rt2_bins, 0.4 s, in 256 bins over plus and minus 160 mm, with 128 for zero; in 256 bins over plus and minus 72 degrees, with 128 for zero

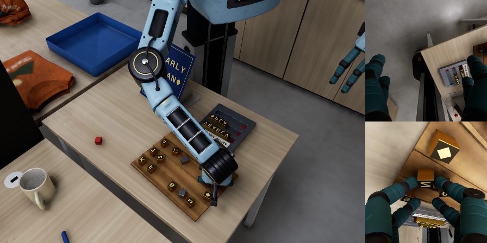R 434 -308 38, -34 25 -90, -60 -80 0, 20, tips 19 -18 131, 19 18 131, -19 17 131, -19 -17 131. L 511 38 361, 0 0 -100, 0 -100 0, 112, tips 19 66 131, 19 -66 131, -19 -66 131, -19 66 131. Base. Camera 811 -626 836, -59 32 -75, 47 88 0

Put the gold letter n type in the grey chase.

0 128 128 128 128 128 128 251 128 138 124 128 112 120 128 113 120 128 144 120 128 128 128 128 128 128 0 128 128 128 128 128 128 128 128 128 128 128 128 128 128 128
